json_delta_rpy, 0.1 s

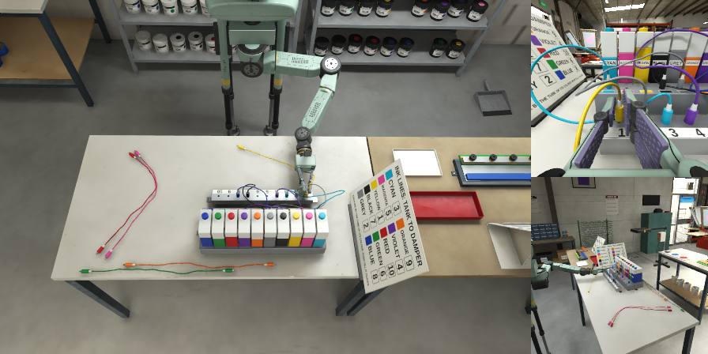R 857 211 75, 99 -2 -10, -2 -100 0, 12. Base. Camera 1596 -20 1434, -51 4 -86, 3 100 3

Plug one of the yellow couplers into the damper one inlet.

{"arm": {"position": {"x": 0.0, "y": 0.0, "z": -6.8}, "rotation": {"roll": -0.1, "pitch": 0.6, "yaw": 0.0}, "grip": 0.00}}
